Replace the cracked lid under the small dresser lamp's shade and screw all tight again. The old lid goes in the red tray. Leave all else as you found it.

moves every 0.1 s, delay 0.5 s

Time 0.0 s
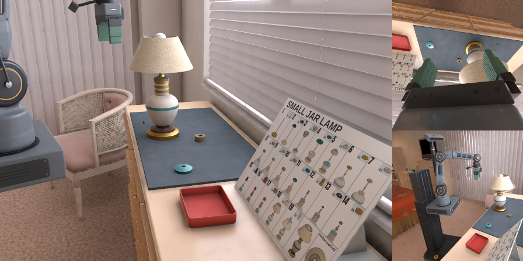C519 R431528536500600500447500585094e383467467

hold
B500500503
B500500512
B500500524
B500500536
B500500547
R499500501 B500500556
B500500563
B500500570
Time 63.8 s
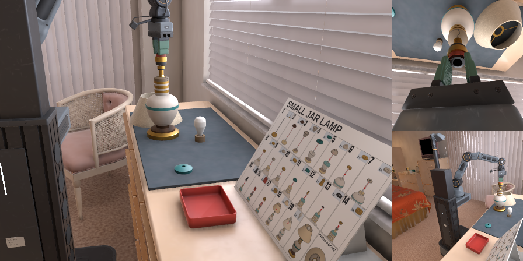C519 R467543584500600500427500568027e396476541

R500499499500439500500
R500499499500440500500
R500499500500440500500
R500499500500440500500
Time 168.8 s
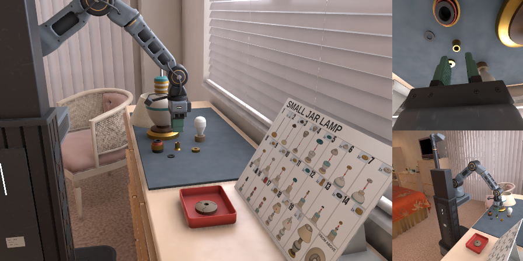C519 R483609546499600501478499598031e426499535

R500506500
R500513500
R500519500
R499522500
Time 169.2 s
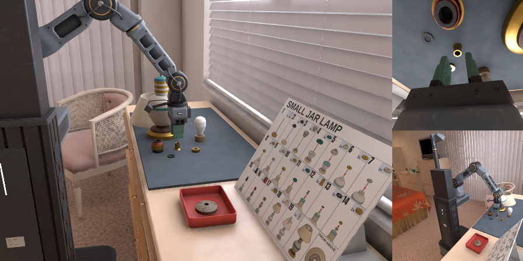C519 R483611546500600500477500597031e427500535

R500519500
R500514500
hold
R500501500
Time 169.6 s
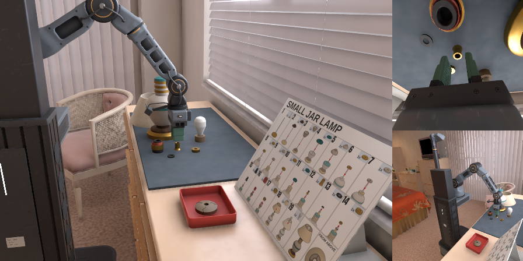C519 R483616546500600500477500597031e429503535

hold
R500500500500500500481
hold
hold
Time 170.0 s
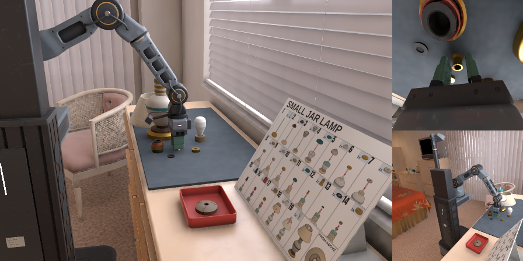C519 R483623546500600500477500597031e431507536

hold
hold
hold
hold
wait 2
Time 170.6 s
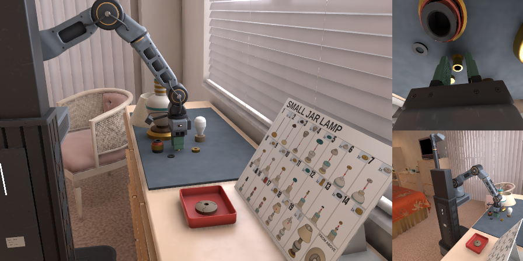C519 R483623546500600500477500597023e431507536

hold
R500493500
R500484500
R500472500500499500500
R500462499500498500500
R501451497500497500500
R502444496500496501500
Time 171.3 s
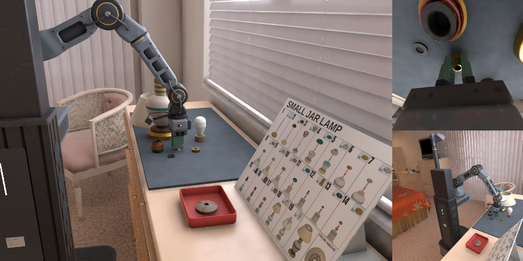C519 R483622546500600500477500597016e431506536

R502440498500494501500
R501438501500494500500
R499439506500494500500
R496440512499493501500
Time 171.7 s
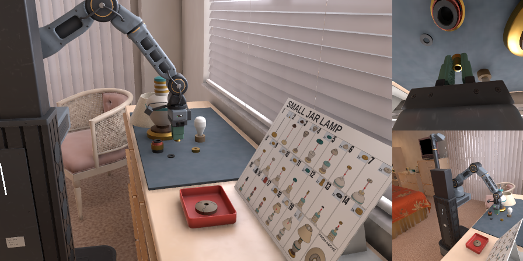C519 R484611546501600500476500597016e427499535

R493443518499493501500
R490445524500493500500
R486449532500493500500
R483457539500493501500
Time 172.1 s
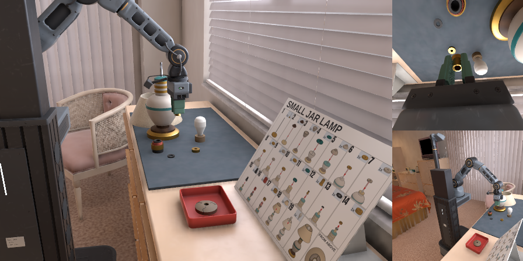C519 R484582546501600501468500595016e413485532

R481466545500494501500
R479476546500495500500
R480486543501496500500
R483494536501497500500
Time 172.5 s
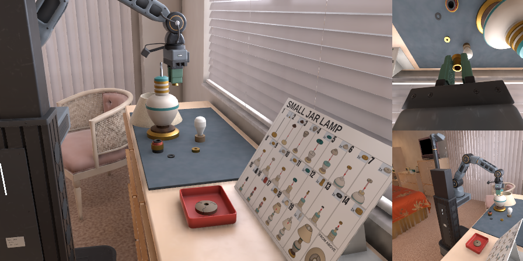C519 R481561552501600500459500591016e405479533

R488500527
R491503519
R496506510
R499507503
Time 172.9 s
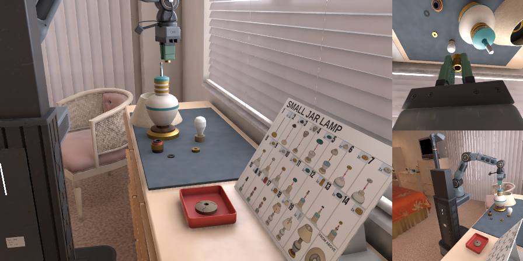C519 R472545573500600499450501587016e397476538

R500505500
hold
hold
hold
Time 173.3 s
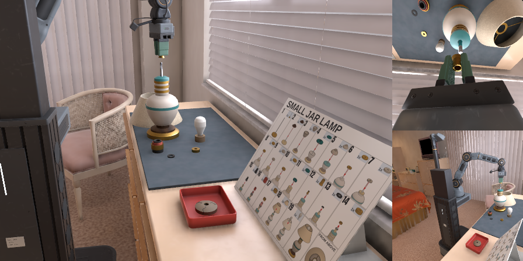C519 R467545584500600500449500586016e396476541

R500501500
R500503500
R500505500
R500505500
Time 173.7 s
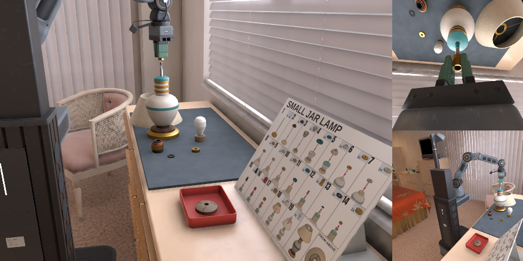C519 R467546584500600500449500586016e397476542

R500505500
R500505500
R500505500
R500505500
R500505500
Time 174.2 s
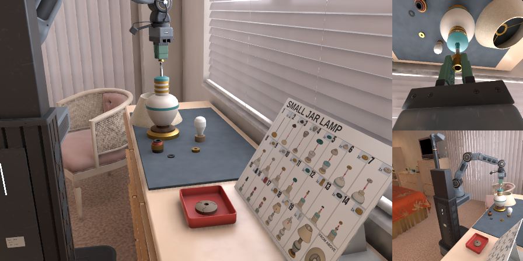C519 R467548584500600500449500586016e397477542

R500505500
R500505500
R500505500
R499505500
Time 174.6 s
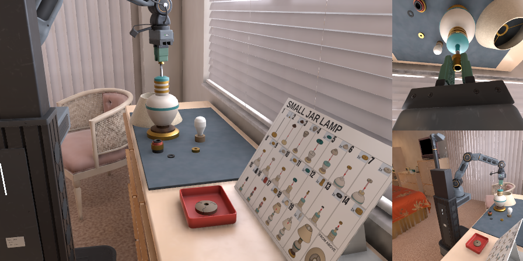C519 R467550584500600500449500586016e398477542

R499505500
R500505500
R500505500
R500505500
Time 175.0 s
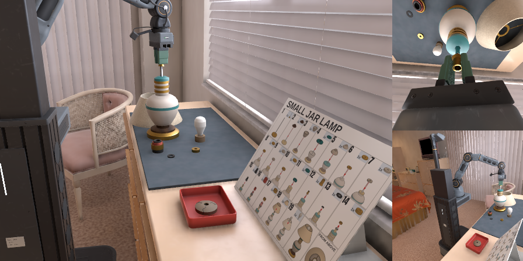C519 R467553584500600500449500586016e398477542

R500505500
R500505500
R500505500
R500505500
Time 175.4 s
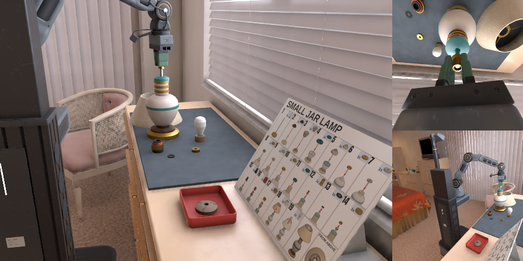C519 R467555584500600500449500586016e398478543

R500505500
R500505500
R500505500
R500505500
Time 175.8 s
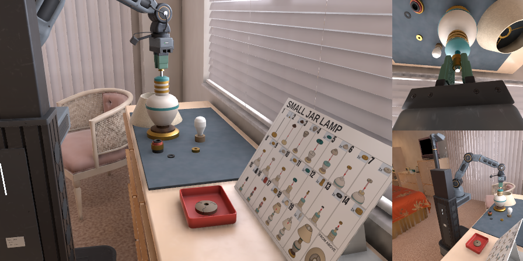C519 R467557584500600500449500586016e399478543

R500505500
R500505500
R500505500
R500505500
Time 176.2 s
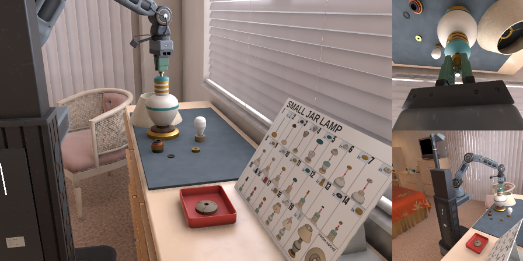C519 R467559584500600500449500586016e400479543

R500505500
R500505500
R500500500
hold
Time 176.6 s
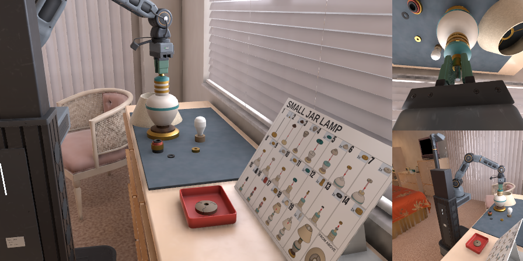C519 R467562584500600500449500586016e400479544

hold
hold
hold
hold
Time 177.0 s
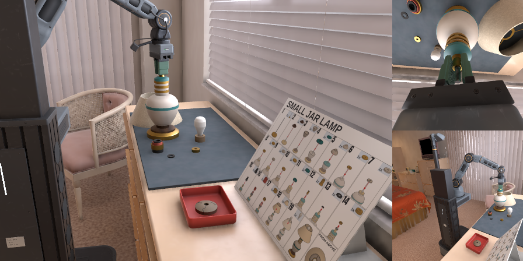C519 R467562584500600500449500586016e400479544

R500500500500500500515
hold
hold
hold
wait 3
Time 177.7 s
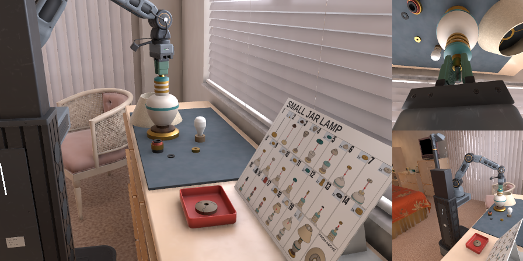C519 R467562584500600500449500586021e400479544

hold
R500493500
R500486500
R500477500
R500472500500499500505
R500475500
R500481499
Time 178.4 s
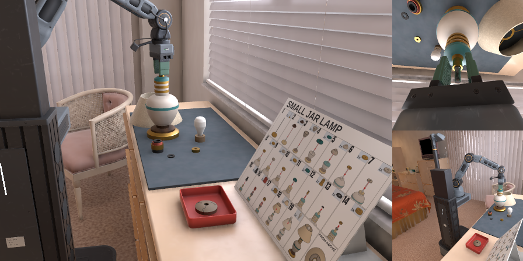C519 R467562584500600500449500586031e400479544

R502485493500501500500
R504487484500502500500
R507490472500503501500
R510494462500504501500
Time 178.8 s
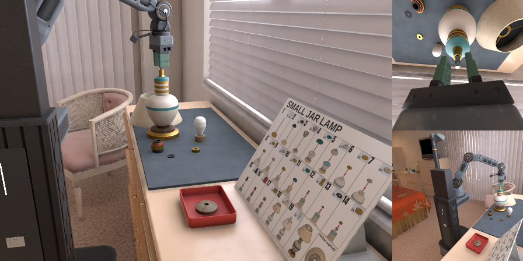C519 R467552584501600500448500585032e398477542

R511506455500505500500
R511519453499507500500
R509532457499508500500
R508542462500509500500
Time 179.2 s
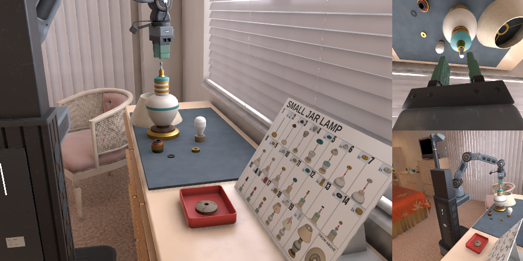C519 R468545579500600500450500586036e396475539

R507548467500510499500
R506552471499510500500
R505554474499510500500
R504554475500510499500
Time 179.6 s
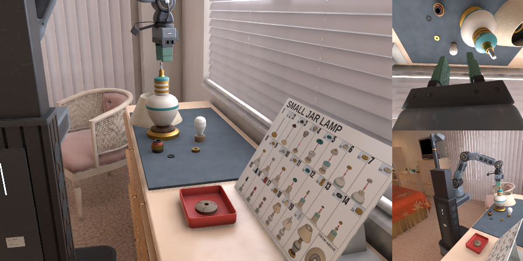C519 R472548562500600500456500590036e396475534

R504554475500509499500
R504553476500508500500
R504550477500507500500
R504545480500506500500
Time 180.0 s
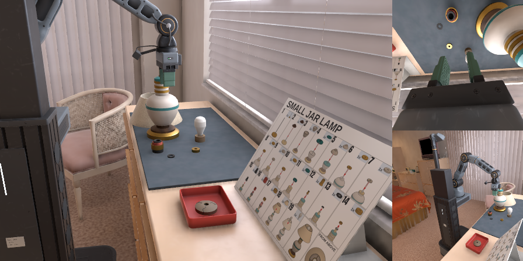C519 R476571546499600500471500596036e406479530

R503538486500504499500
R502532493499503499500
R500523497
R500514499
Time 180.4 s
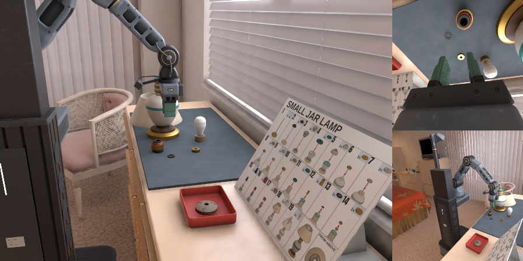C519 R477592536500600500483500598036e415486528

R500506500
R500502500
hold
hold
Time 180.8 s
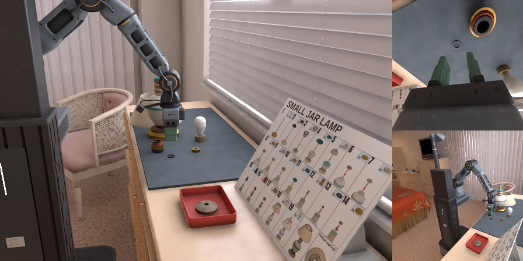C519 R478611530500600500490500600036e425496526

R500505500
R500512500
R500520500
R500523500
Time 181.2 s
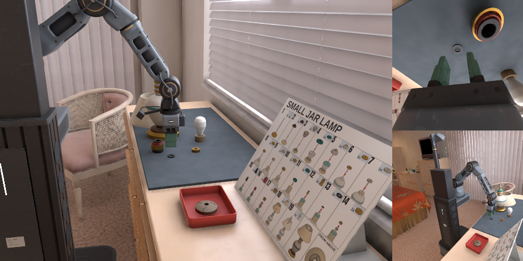C519 R478614530500600500490500600036e426497526

R499519500
R500513500
R500506500
hold
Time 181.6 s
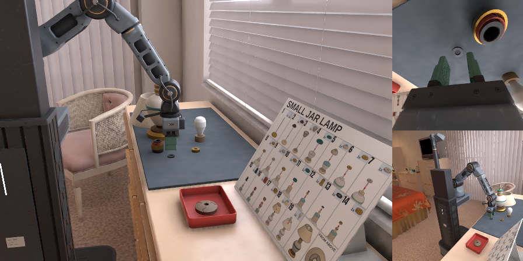C519 R479618530500600500490500599036e428500526

hold
R500500500500500500484
hold
hold
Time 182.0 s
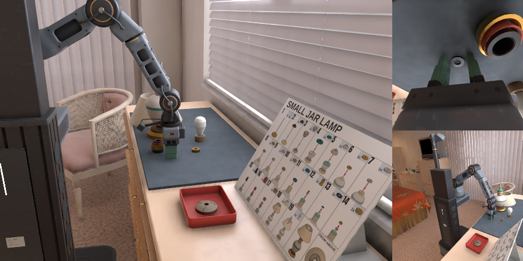C519 R478625530500600500490500599036e431505527

hold
hold
hold
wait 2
R500492500
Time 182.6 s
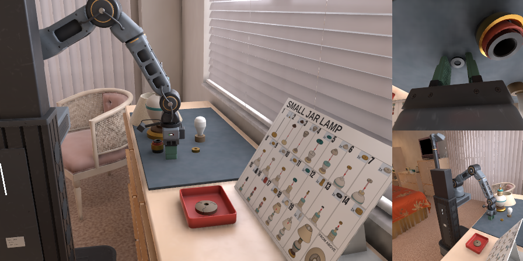C519 R478625530500600500490500599024e431505527

R500483500
R500471502500499500500
R499461506500498500500
R498451514500496500500
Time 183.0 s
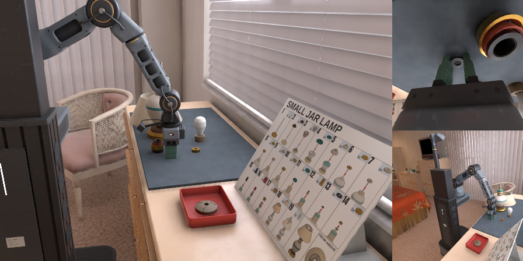C519 R478625530500600500490500599023e431505527

R497445521500494501500
R496443525500492501500
R497443524501491501500
R497442522501491501500
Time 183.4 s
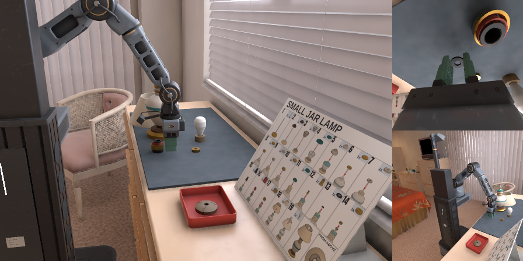C519 R478613531501600500489500599023e426497527

R497440521500491500500
R495440522500490500500
R494442524500490501500
R493446530500490501500
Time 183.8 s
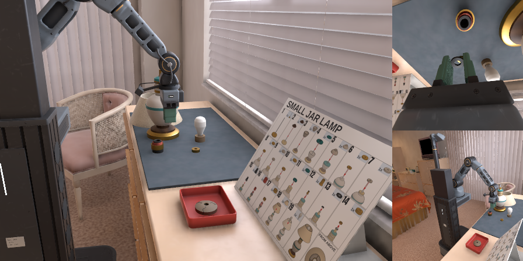C519 R477589540500600500478500597023e413484530

R492451537500491500500
R489461545500492500500
R488473551500493500500
R489488549500494501500
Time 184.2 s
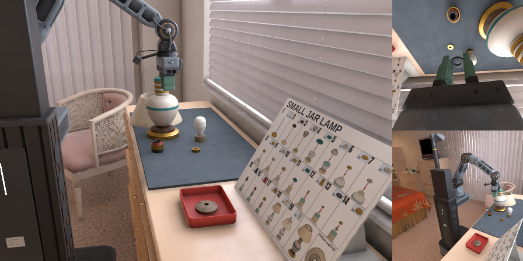C519 R475563550500600500464500593023e401476531

R490498543501496501500
R492504531501497500500
R495506521
R498507512
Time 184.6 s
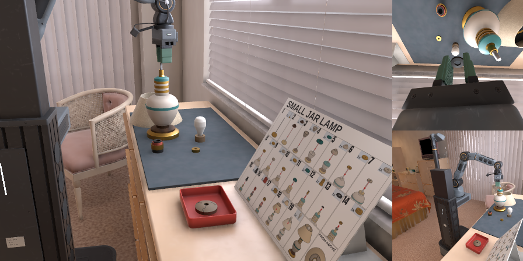C519 R471546568501600500453501588023e395474536

R499508505
hold
R500502500
hold
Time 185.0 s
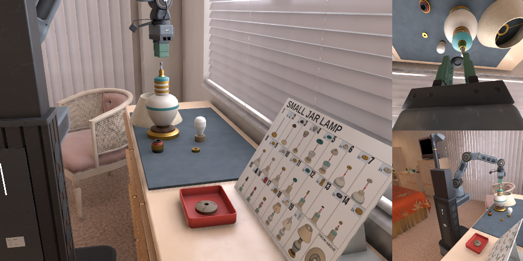C519 R467546583500600500449500586023e396476541

hold
hold
R500502499
R500504499
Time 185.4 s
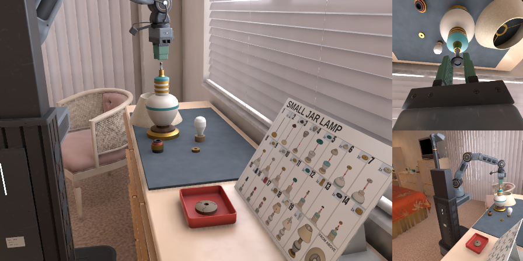C519 R467548584500600500449500586023e397477542

R500505499
R499506500
R500506500
R500505500
R500505500
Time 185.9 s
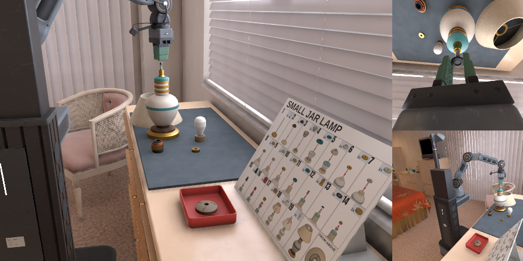C519 R467549584500600500449500586023e397477542

R500505500
R500505500
R500505500
R500506500
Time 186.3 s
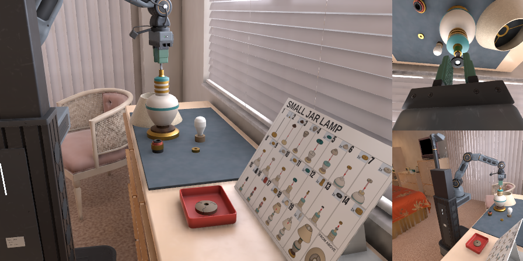C519 R467552584500600500449500586023e398477542

R500506500
R500505500
R500505500
R500505500
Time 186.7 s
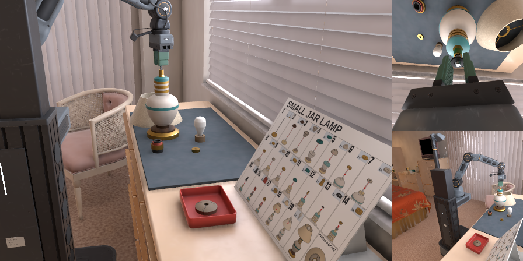C519 R467554584500600500449500586023e398477542

R500506500
R500505500
R500505500
R500500500
